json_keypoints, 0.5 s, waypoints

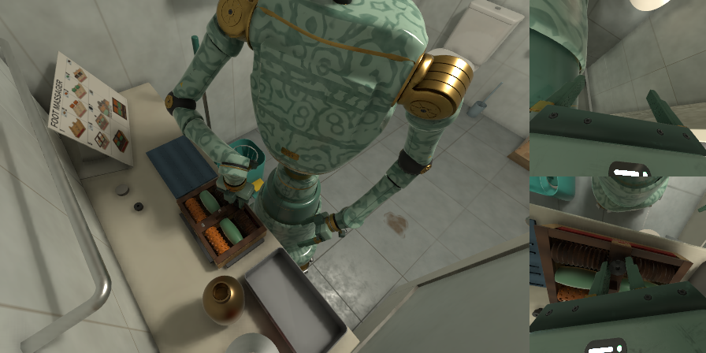R 290 -101 831, 0 0 -100, -11 99 0, 28. L 175 135 635, 46 -61 -64, 89 29 36, 110. Base. Camera 618 162 1606, -50 -25 -83, -53 85 6
{"right": {"points": [290.1, -100.6, 951.4, 292.6, -124.7, 831.5, 287.4, -77.2, 831.3]}, "left": {"points": [120.6, 208.6, 712.1, 233.2, 153.5, 658.1, 117.6, 116.1, 611.7]}, "base": [0.0, 0.0, 0.000]}

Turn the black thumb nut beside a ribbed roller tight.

{"right": {"points": [290.5, -100.7, 953.1, 286.8, -118.1, 833.1, 293.7, -83.8, 833.0]}}
